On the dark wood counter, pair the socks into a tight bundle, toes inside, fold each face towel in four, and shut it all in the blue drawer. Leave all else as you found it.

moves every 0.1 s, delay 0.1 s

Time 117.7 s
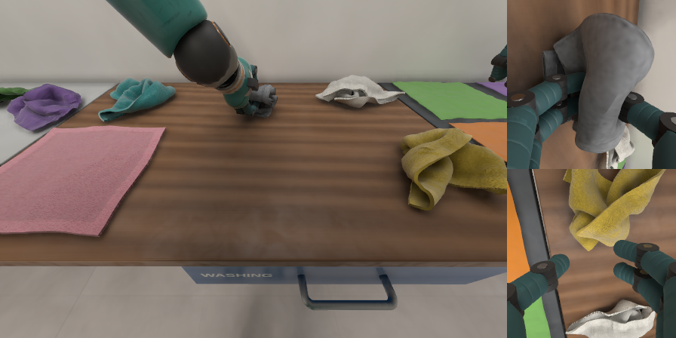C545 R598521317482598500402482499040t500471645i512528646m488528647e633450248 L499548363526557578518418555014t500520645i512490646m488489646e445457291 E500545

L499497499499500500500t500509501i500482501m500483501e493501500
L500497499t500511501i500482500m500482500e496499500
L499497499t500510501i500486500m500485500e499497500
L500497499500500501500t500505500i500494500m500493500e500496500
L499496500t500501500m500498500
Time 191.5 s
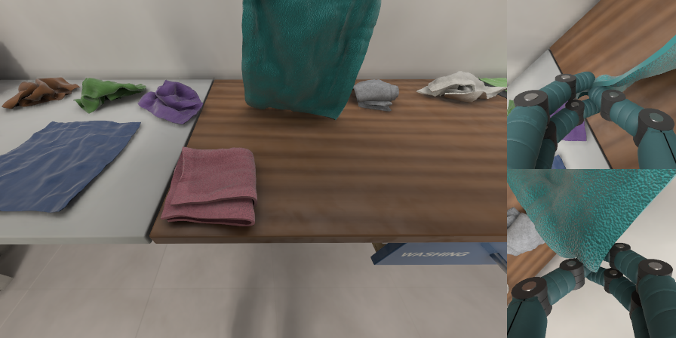C544 R548494357497571570427451547000t500496646i512507648m488501646e610459273 L497496352499576565574544449000t500506646i512495648m488504644e428438289 E500545

R505485484500505503500 L503480492504505504500
R503487487500504502500 L503484493504505504500
R502489489500504502500 L502487495503504503500
R502492492500503502500 L502490496502502502500
R502495494500502501500 L501493497501501501500
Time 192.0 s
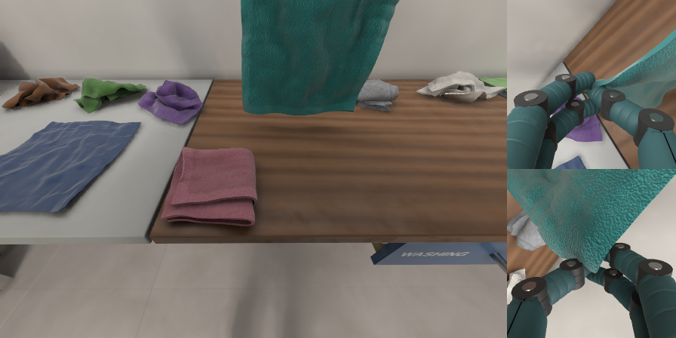C544 R550486349500571570434447553000t500496646i512507648m488501646e614455270 L498487349500571570566553446000t500506646i512495648m488504644e428432287 E500545

L501497498501501501500
hold
hold
hold
hold
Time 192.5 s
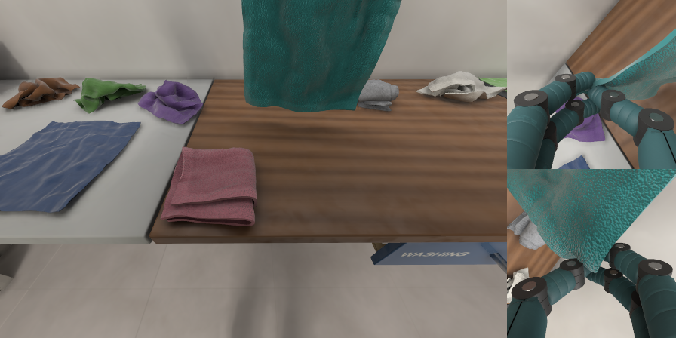C544 R551485348500571570435447554000t500496646i512507648m488501646e614454269 L498485348500571571565554446000t500506646i512495648m488504644e428431286 E500545

hold
hold
hold
hold
hold
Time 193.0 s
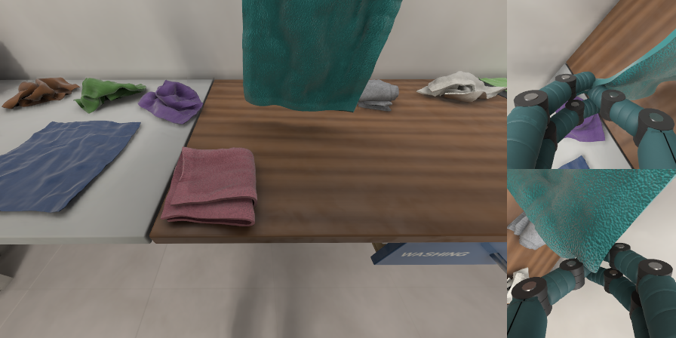C544 R551486348500571570435447554000t500496646i512507648m488501646e614454269 L498485348500571571565554446000t500506646i512495648m488504644e428431286 E500545

hold
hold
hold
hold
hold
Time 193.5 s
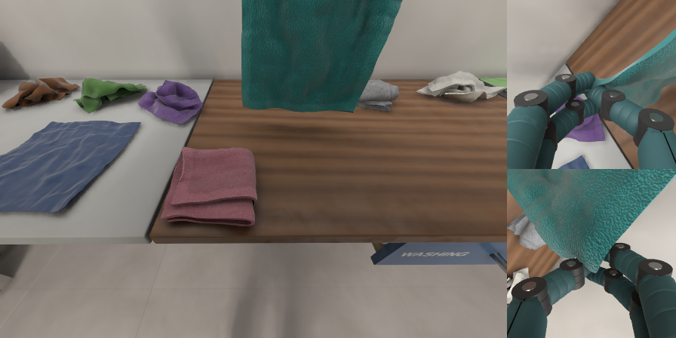C544 R551486348500571570435447554000t500496646i512507648m488501646e614454269 L498485348500571571565554446000t500506646i512495648m488504644e428431286 E500545

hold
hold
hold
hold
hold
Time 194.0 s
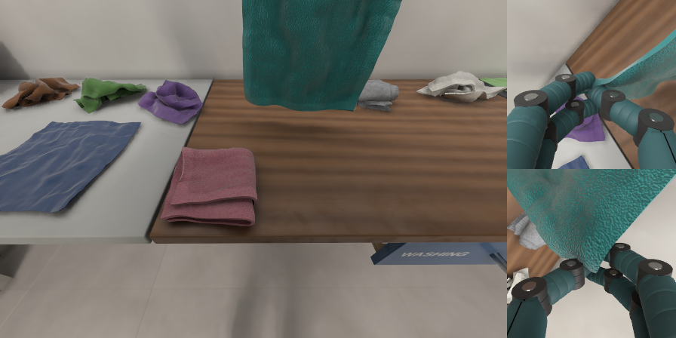C544 R551486348500571570435447554000t500496646i512507648m488501646e614454269 L498485348500571571565554446000t500506646i512495648m488504644e428431286 E500545

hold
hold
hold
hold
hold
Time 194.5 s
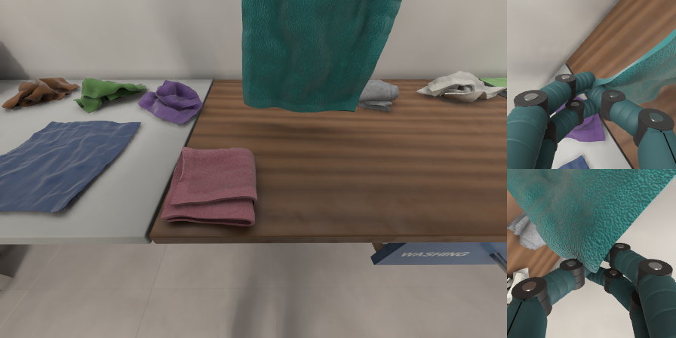C544 R551486348500571570435447554000t500496646i512507648m488501646e614454269 L498485348500571571565554446000t500506646i512495648m488504644e428431286 E500545

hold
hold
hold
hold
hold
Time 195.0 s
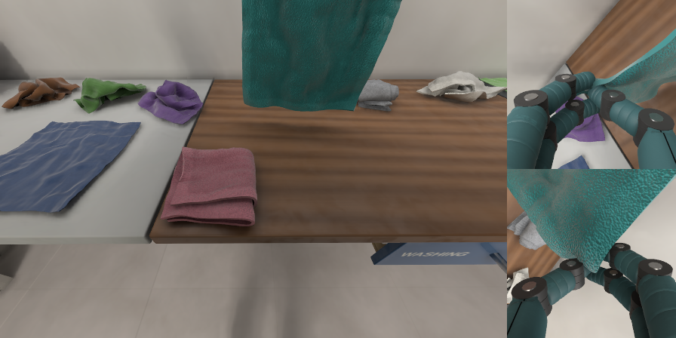C544 R551486348500571570435447554000t500496646i512507648m488501646e614454269 L498485348500571571565554446000t500506646i512495648m488504644e428431286 E500545

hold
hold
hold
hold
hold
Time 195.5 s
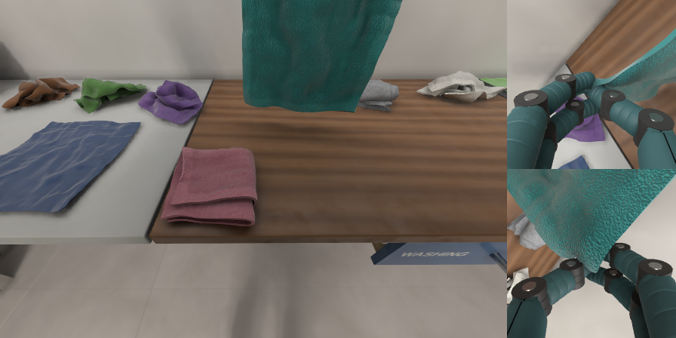C544 R551486348500571570435447554000t500496646i512507648m488501646e614454269 L498485348500571571565554446000t500506646i512495648m488504644e428431286 E500545

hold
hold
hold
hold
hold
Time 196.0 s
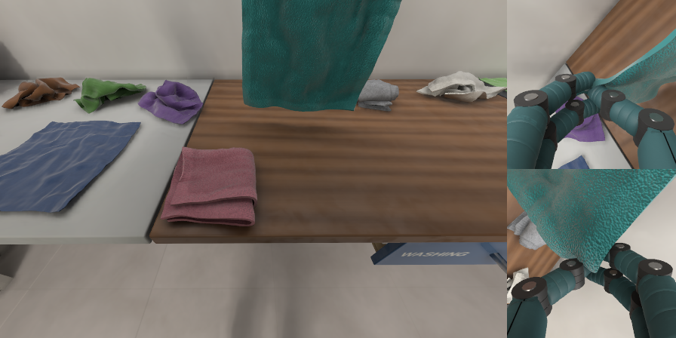C544 R551486348500571570435447554000t500496646i512507648m488501646e614454269 L498485348500571571565554446000t500506646i512495648m488504644e428431286 E500545

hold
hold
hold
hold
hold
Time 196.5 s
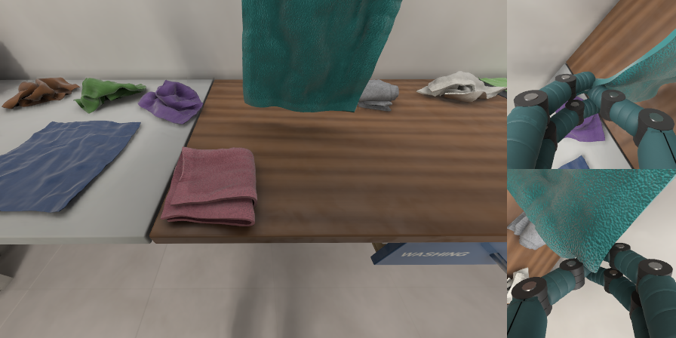C544 R551486348500571570435447554000t500496646i512507648m488501646e614454269 L498485348500571571565554446000t500506646i512495648m488504644e428431286 E500545

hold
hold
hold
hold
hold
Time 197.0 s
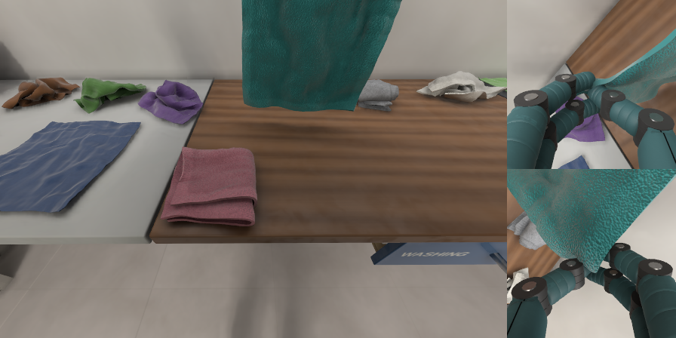C544 R551486348500571570435447554000t500496646i512507648m488501646e614454269 L498485348500571571565554446000t500506646i512495648m488504644e428431286 E500545

R499499500 L499500500
R498499500 L498500500 B500498500
R496500500 L496500500 B500496500
R496501500 L496500500 B500495500
R495500500 L495500500 B500494500
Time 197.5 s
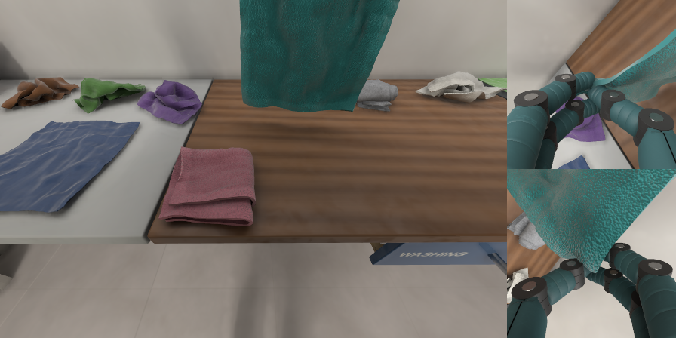C544 R550486348500571570435447554000t500496646i512507648m488501646e614455270 L498485348500571571565554446000t500506646i512495648m488504644e427431286 E500545

R493499500 L493500500 B500492500
R491500500 L491500500 B500491501
R490500500 L490500500 B500489501
R489500500 L489500501 B500488500
R489500500 L488500501 B500487500
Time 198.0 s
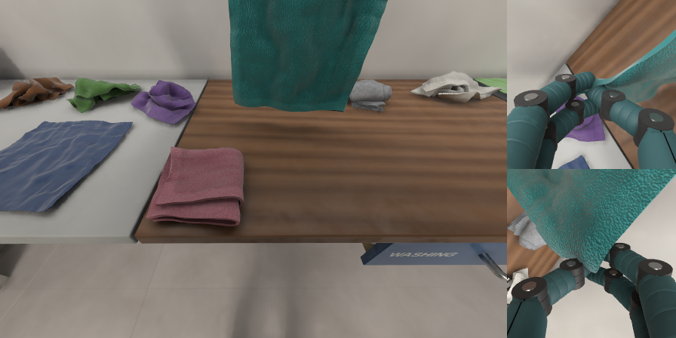C544 R547482346500571570435447554000t500496646i512507648m488501646e613452270 L495482346500571571564554446000t500506646i512495648m488504644e425428283 E500545

R488500500 L488501500 B500487500
R486500500 L486500500 B500486501
R485500500 L485499500 B500485501
R485500500e489497508 L485500500 B500484501
R485500500 L486500500 B500484500
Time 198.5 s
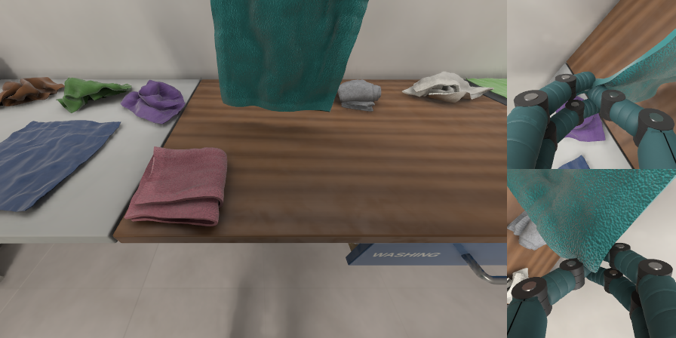C545 R545485346501571570436447555000t500496646i512507648m488501646e611455274 L492485347501571571564554445000t500506646i512495648m488504644e422431283 E500545

R485500499 L485500500 B500483500
R485499499 L484500500 B500483500
R485500500 L484500500 B500484501
R484501500 L484500500 B500484501
R484500500500501500500 L484500500 B500484501
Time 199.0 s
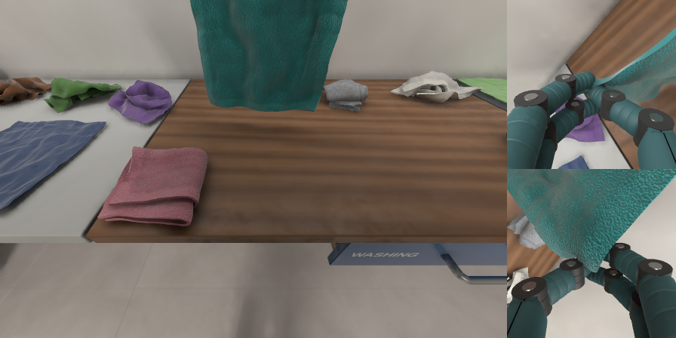C545 R531486347501571570435447555000t500496646i512507648m488501646e600456279 L479486347500571571564554446000t500506646i512495648m488504644e410432281 E500545

R486500500 L485500500500501500500 B500484500
R486500500 L487500500e489497493 B500485500
R486500500 L487500501 B500486500
R487499500 L487499500 B500487501
R488500500 L488500500 B500487501
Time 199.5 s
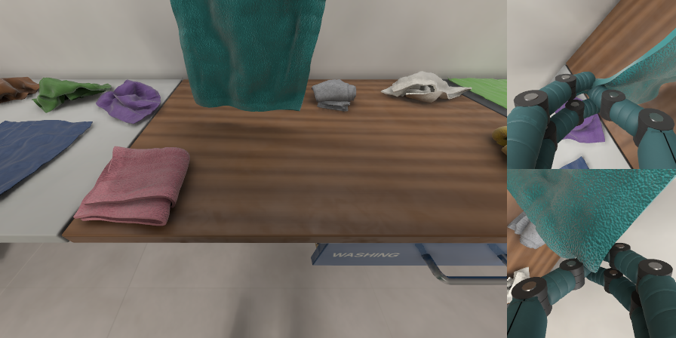C545 R523486347502571570436447555000t500496646i512507648m488501646e593455283 L471486348501571571563554445000t500506646i512495648m488504644e403431277 E500545

R490500500 L489500500 B500488500
R491500500 L491500500 B500490500
R492500500 L491500500 B500492500
R492500499 L492500500 B500493500
R493500500 L494500500 B500494500
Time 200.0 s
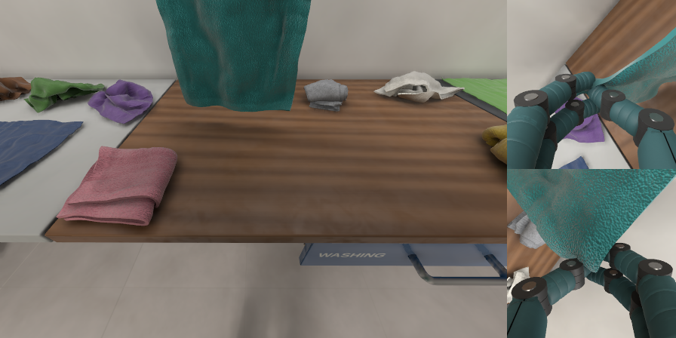C545 R517488351501571570436447555000t500496646i512507648m488501646e588458289 L465488351501571571564554445000t500506646i512495648m488504644e398434277 E500545

R496500500 L496500500 B500495500
R498500500 L497500500 B500497500
hold
hold
hold
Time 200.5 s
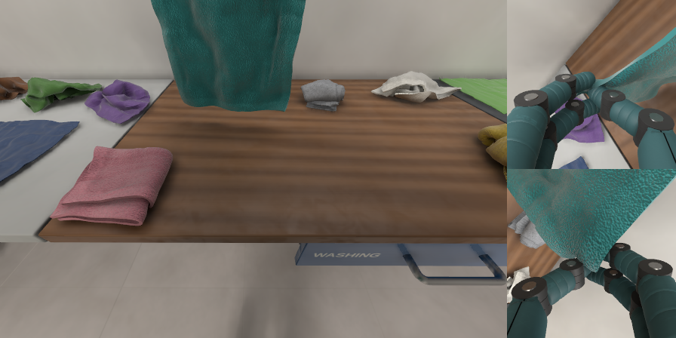C545 R515484347501571570436447555000t500496646i512507648m488501646e586454286 L463484347500571571564554446000t500506646i512495648m488504644e397430272 E500545

hold
hold
hold
hold
R502500497500501501500 L501500497
R504500493499501501500 L502500493499501501500
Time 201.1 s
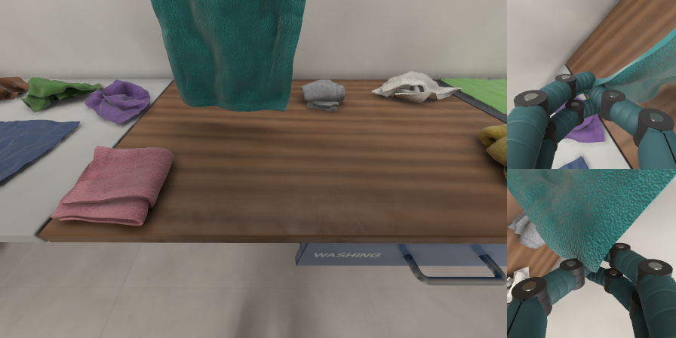C545 R516484347501571570435447555000t500496646i512507648m488501646e587454286 L463484347500571571564554446000t500506646i512495648m488504644e397430272 E500545

R506500488498502502500 L504499488499503502500
R508500484498503503500 L505499484498503503500
R510500479498504503500 L506500480497504504500
R511499476497505504500 L508500477497505504500
R512499475497505505500 L507500475497504504500
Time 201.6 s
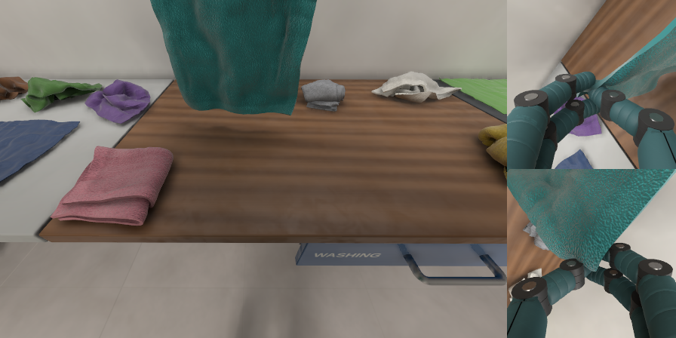C545 R519484340501573568440445559000t500496646i512507648m488501646e591454285 L466484340501573569559555441000t500506646i512495648m488504644e397428272 E500545

R511500475497505504500 L507500475497504505500
R510500474497505504500 L507500475497505505500
R510500474497505504500 L507500475497505504500
R509500475497505504500 L506500474497505504500e503491497
R508500474497505504500e509496494 L506500474497505505500e505490497
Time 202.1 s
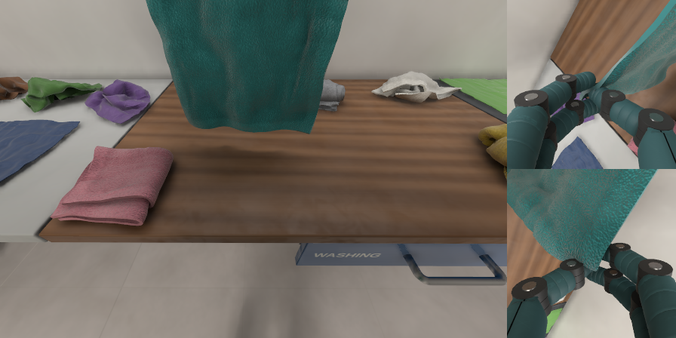C545 R525484324501577564452444567000t500496646i512507648m488501646e598455281 L470484324501577564548556432000t500506646i512496648m488504644e399424270 E500545

R508500473496506504500e511486492 L506501473496505505500e505491499
R508500471496506505500e510484492 L506501472496505504500
R508502469496506504500e510488493 L506502469496505504500
R507502467496506504500e508485493 L506503467496505504500
R506503469496506504500e507486494 L506503469496506505500
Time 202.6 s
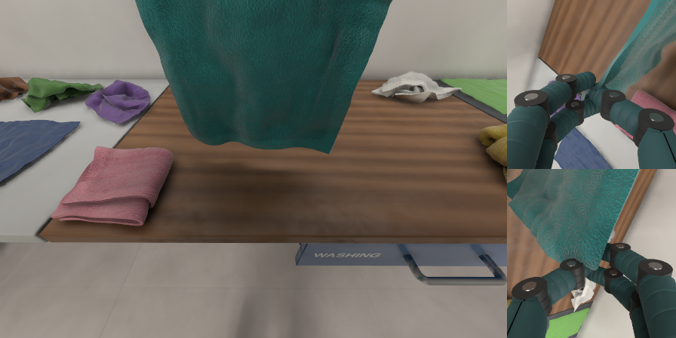C545 R529485310501580560463445575000t500496646i512507648m488501646e603450278 L473485310501580560537555425000t500506646i512496648m488504644e401421270 E500545

R505505474496506504500 L504505474496506505500
R504507484496506504500 L503507484496506504500
R502510495496506504500 L501511495496505504500
R501518505495505504500 L500519505496505504500
R500525512496505503500 L500525513496505503500
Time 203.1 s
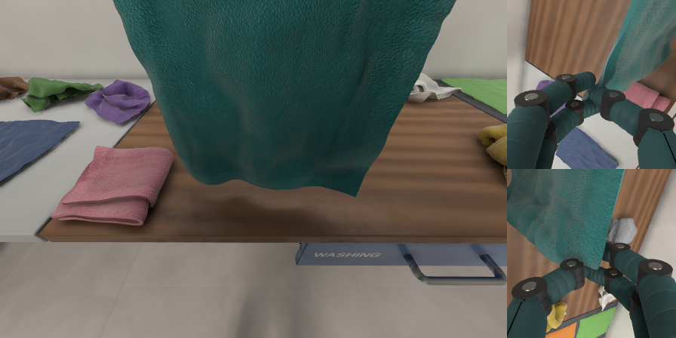C545 R531489299500584553477448582000t500496646i512507648m488501646e605449276 L476489299500584554523552418000t500506646i512495648m488504644e404420272 E500545

R500526516496504502500 L500526517496504502500
R500524518497503502500 L499525518496503502500
R500522519497501501500 L499522519497501501500e502512507
R500520520497500501500 L499520520497500500500e502511506
R500519522498500501500 L500519522497500500500e502513507
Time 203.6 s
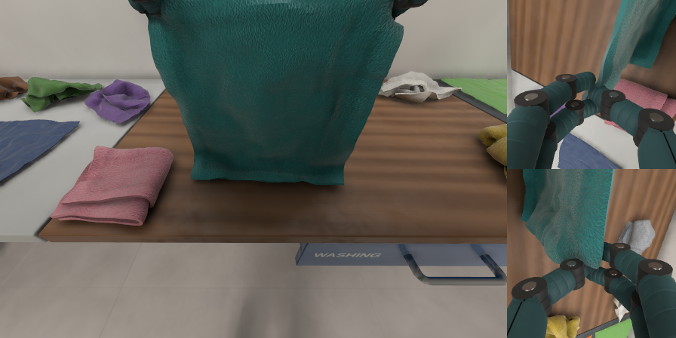C545 R531501307501588547483453587000t500496646i512507648m488501646e605458277 L476501308500588548517547414000t500506646i512495648m488504644e405428276 E500545

R500519524498500500500 L500520523497500500500e503513507
R501519524497500500500 L499519523498500500500
R500518523497500500500 L499518523498500500500
R500519522498500500500e496515503 L499519523497500500500
R501518523498499500500e496515503 L500519523497500500500
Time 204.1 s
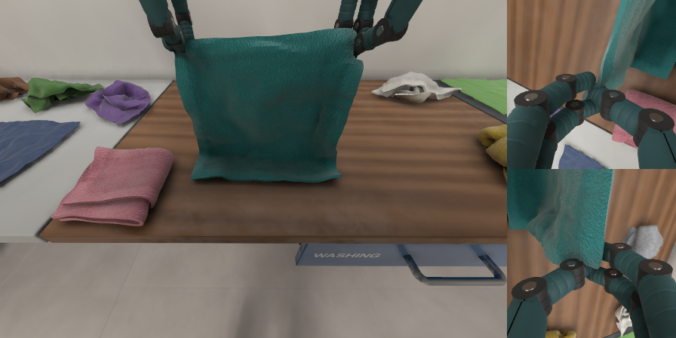C546 R530512320500590543482458589000t500496646i512507648m488501646e603464281 L474512319499590544518543412000t500506646i512495648m488504644e406435279 E500545

R501518523498499500500 L500519522497500500500
R501518523498500500500 L499518523498500499500
R500518523498500500500 L499519523498500500500
R500519523498500500500 L499519522498500500500
R500519523498500500500 L499519522497499500500
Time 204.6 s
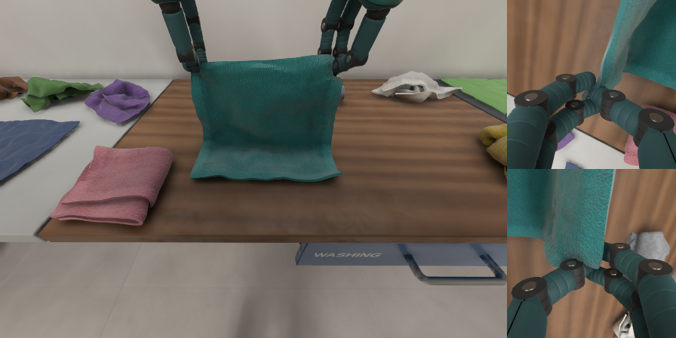C545 R531520330501592539483462591000t500496646i512507648m488501646e601469279 L476520330500592539516538409000t500506646i512495648m488504644e410441283 E500545

R501519522498500500500 L499519522
R500517520498499500500 L499517520498500500500
R500515517 L499515518
R500512515499500500500 L499513515499500500500
R501510512 L499511512
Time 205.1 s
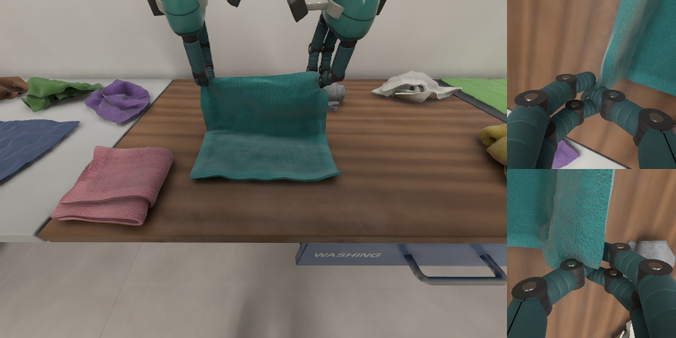C545 R531530341501594535483466592000t500496646i512507648m488501646e595474282 L476530341500594535517534408000t500506646i512495648m488504644e416449287 E500545

R501507509 L500507508
R501505506 L499505506499500500500
R500503503500500500500
R500501501
hold
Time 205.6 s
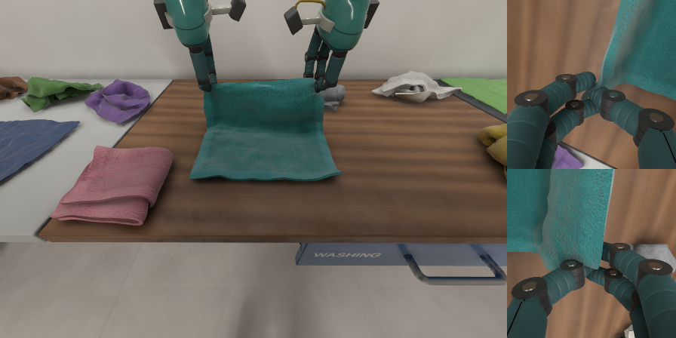C545 R531533344501594534483466593000t500496646i512507648m488501646e593475282 L476533345500594534517533407000t500506646i512495648m488504644e417451288 E500545

hold
R500498498501500500500 L500498498502500500500
R500495495503500501500 L500495495503500500500
R500492491505500501500 L500492492505500499500
R499490487506500500500 L500490488507500499500
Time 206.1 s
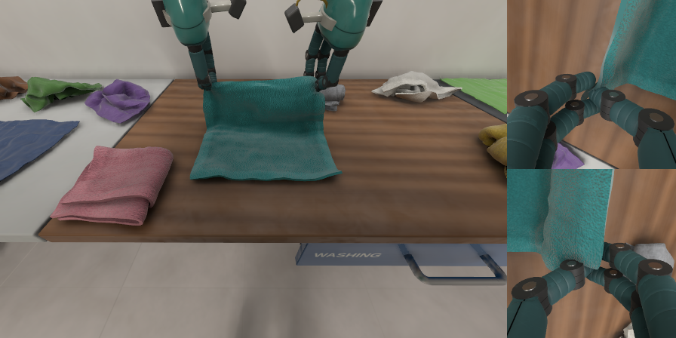C545 R531531343500593537483464592000t500496646i512507648m488501646e594475282 L476531343500593537517536408000t500506646i512495648m488504644e416450287 E500545

R499491484508500500500 L499491484509499500500
R500494482509500500500 L499494482509499500500e493490496
R500498482508500500500e511499493 L500498480509500500500
R500500482508500500500 L500500478508500500500
R500501482508500500500 L500502477507500500500
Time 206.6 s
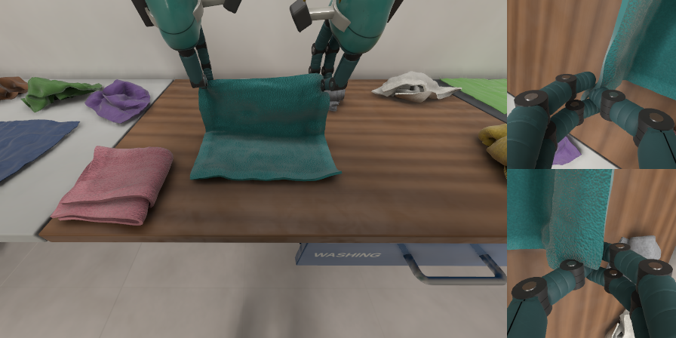C545 R531528334500586551483450585000t500496646i512507648m488501646e600474279 L476528334500586551517550415000t500506646i512495648m488504644e412445285 E500545

R500504482507500500500 L500504477507500500500
R500503483507500500500 L500503478508500500500
R500504482507500500500 L500504478508500500500
R500506481506500500500 L500506479506500500500
R500509481506500500500 L500509480506500500500
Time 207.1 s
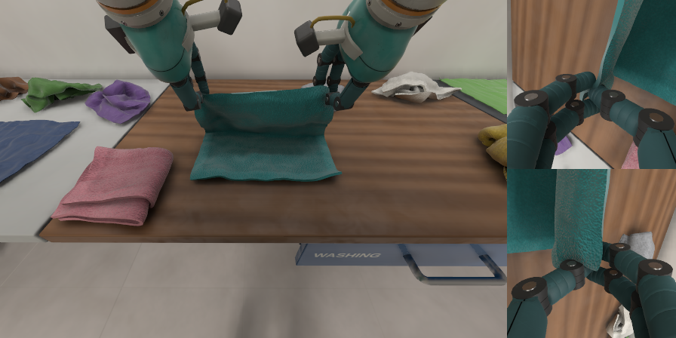C545 R531529325500578562483439577000t500496646i512507648m488501646e604478275 L476530322501578563517562423000t500506646i512495648m488504644e410449284 E500545

R500512481506500500500 L500512481506500500500
R500515481505501500500e501513496 L500515482505500500500
R500515482505500500500 L500515484505500500500
R500515485505500500500 L500516485505500500500
R500515488 L500516487
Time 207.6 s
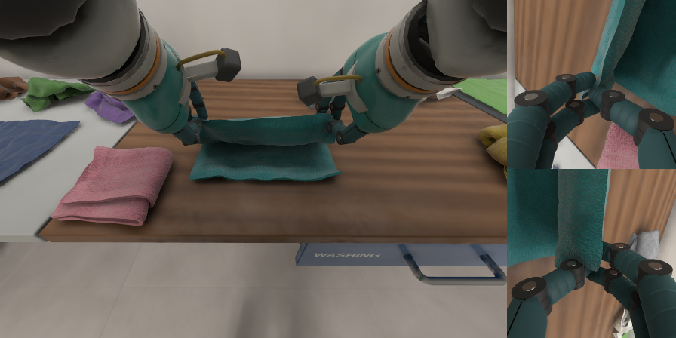C545 R531536315500571570483431570000t500496646i512507648m488501646e605485272 L476537312501571570517569430000t500506646i512495648m488504644e412457286 E500545

R500514490501500500500 L500515490501500500500
R500513492501500500500 L500512493501500500500
R500511494 L500510495
R500508496 L500508496
R500505498 L500506497
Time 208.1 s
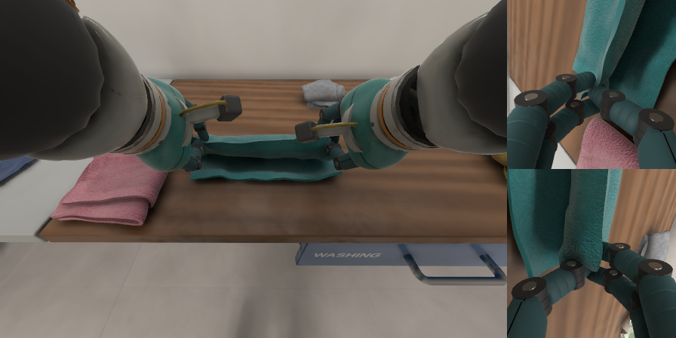C545 R531543310500570572483429569000t500496646i512507648m488501646e605492269 L476544308501569572517571431000t500506646i512495648m488504644e415466287 E500545

R501503499
hold
L499500500501500500500
hold
R500500500
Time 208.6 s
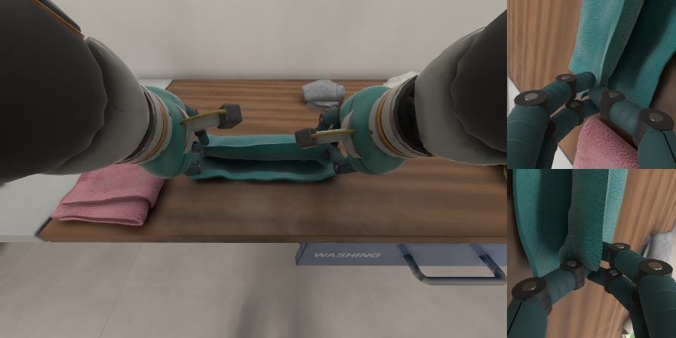C545 R531544310500570572483429569000t500496646i512507648m488501646e605493269 L476544307501569572517571432000t500506646i512495648m488504644e415467287 E500545

hold
R500501499 L500501500
R500502498 L500503499
R500504497501501500500 L500505498499500501500
R500506497 L500506497
R500507496500501501500 L500508496500501501500
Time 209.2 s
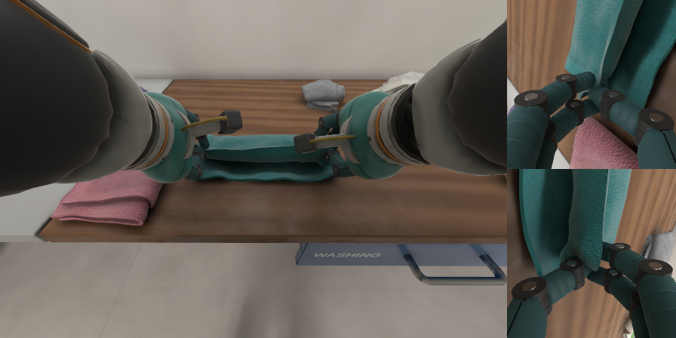C545 R531545309500569572484429568000t500496646i512507648m488501646e605494269 L476546307500569572517571431000t500506646i512495648m488504644e415468287 E500545

R500507496500501501500 L500508496500501501500
R500506496500501501500 L500507496500501501500
R500505497 L500506497500501501500
R500504498e499500501 L500504498
R500502498 L500502499
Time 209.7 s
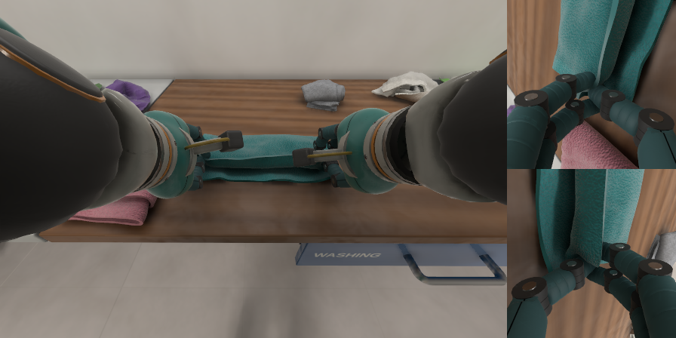C545 R531549307500569572486429569000t500496646i512507648m488501646e604496268 L476550305500569572514571431000t500506646i512495648m488504644e417471287 E500545

hold
R500500500500501500500
R500501500 L500500500
hold
hold
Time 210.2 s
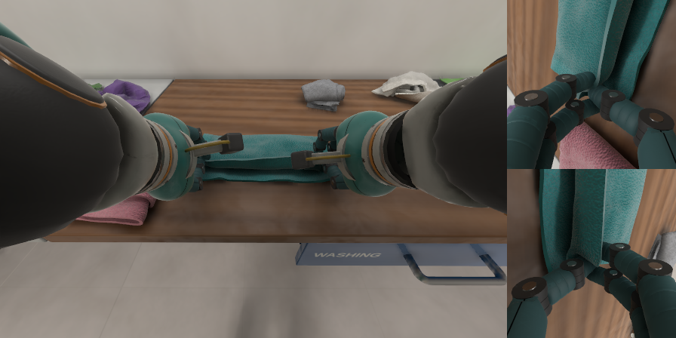C545 R530549307501569572486429569000t500496646i512507648m488501646e604497268 L476550304500569572514571431000t500506646i512495648m488504644e417471287 E500545

hold
R500499500t500515492i500486493m500492495 L500500500499500500500t500486493i500514493m500504498
R500499500499500501500t500503496i500496496m500502498 L499499500t500496496i500503496m500494500
R501498500t500490499i500507498m500512500 L499499500499500501500t500508499i500492498m500483502
R501498499499500500500t500486500i500510499m500515501 L500499499t500513500i500488498m500480502
R500499499498499500500t500484501i500512500 L500499499499501500500t500515501i500487499
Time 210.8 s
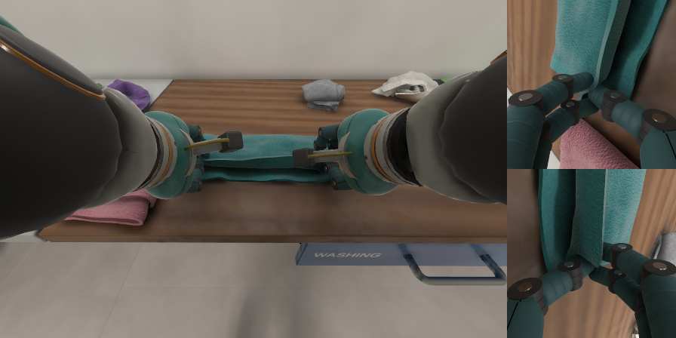C545 R531549307501570571487429569000t500493644i512509646m488506645e604496268 L476550304500570571514570430000t500508644i512492647m488498644e417471287 E500545

R499499500t500488501 L500499500498501500500t500509501i500491500m500489502
R500499500499500500500t500491501i500503501 L500499500t500503500i500496500
R500499499499500500500 L500499499499500500500i500500501
Ri500499500 Li500499500m500500501
Lt500496499i500502499m500503499
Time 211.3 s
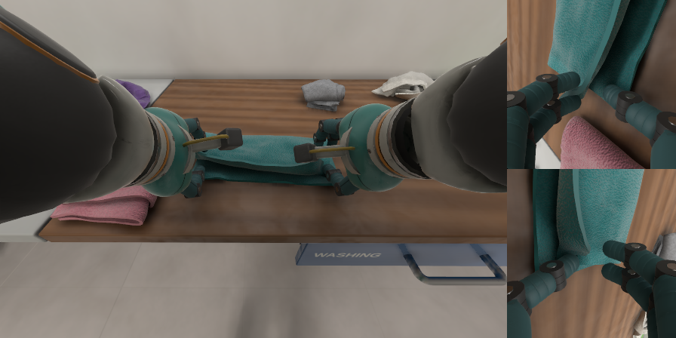C545 R531548306500572570486431571021t500480645i512518647m488517646e605495268 L476549304500572569513569429019t500519645i512482647m488483647e416469287 E500545

Rt500497501 Lt500492498i500505498m500506498
Lt500500501i500501501m500499500
Rt500498501 Lt500502501i500499501
Rt500498502
Rt500499502
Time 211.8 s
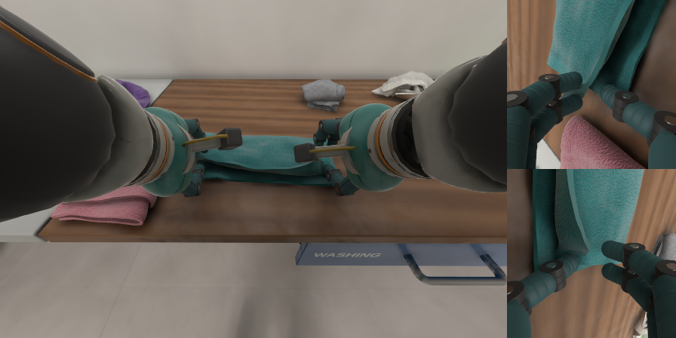C545 R531548306500572570486431571019t500480646i512517647m488517647e605495268 L476549304500572569513569429018t500518645i512483647m488483647e416469287 E500545

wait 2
R500501497499500500500 L500500498499500500500
R500501493498500500500t500499500 L501500495498500500500
R500501488497500500500 L501499491497500500500
R500500484496500500500 L501499487496500500500
R500500482495500500500 L501500485495500500500
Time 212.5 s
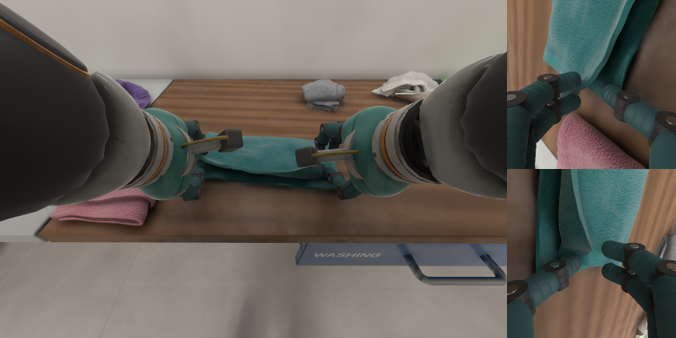C545 R531548302500574567486433573018t500482646i512517647m488517647e605496267 L476549301500575567513566426018t500518645i512483647m488483647e416469287 E500545

R501500482494501500500e500499500 L502500485495500500500
R501500485493500500500 L503500488494500500500
R501499490493500500500 L503499492493500500500
R503497494492500500500 L502497496492500500500
R505494497490500500500t500497501 L503493499490500500500
